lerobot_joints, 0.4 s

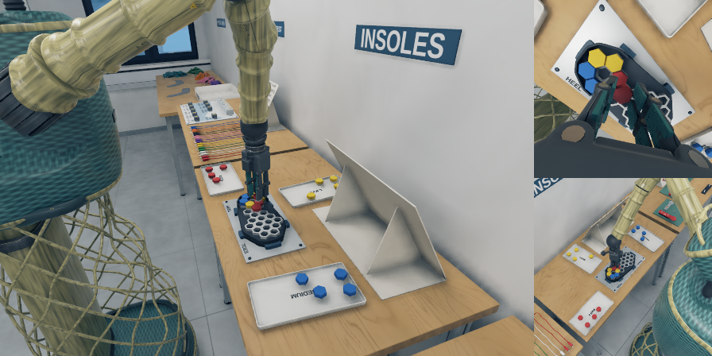R joints 121 26 28 122 -84 -38 50, 589 -159 104, -1 0 -100, 46 -89 0, 29. Torso joints 807. Base. Camera 329 -1034 641, 28 84 -47, 94 -34 -4
{"j1.pos": 121.4, "j2.pos": 26.3, "j3.pos": 28.1, "j4.pos": 122.2, "j5.pos": -84.3, "j6.pos": -37.8, "j7.pos": 49.7, "grip.pos": 26, "t1.pos": 806.9, "forward.pos": 0.0, "left.pos": 0.0, "turn_left.pos": 0.0}

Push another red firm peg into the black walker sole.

{"j1.pos": 121.4, "j2.pos": 29.0, "j3.pos": 25.1, "j4.pos": 121.7, "j5.pos": -86.1, "j6.pos": -36.8, "j7.pos": 46.1, "grip.pos": 16, "t1.pos": 807.1, "forward.pos": 0.0, "left.pos": 0.0, "turn_left.pos": 0.0}
